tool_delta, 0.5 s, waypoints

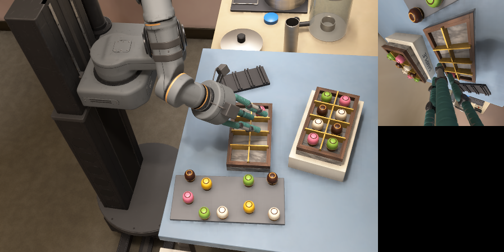R 60 1005 762, 63 75 20, -71 66 -22, 37. Base. Camera 1947, -10 80 60, 99 12 0

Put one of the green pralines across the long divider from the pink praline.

R624573455500536540500 B500500500
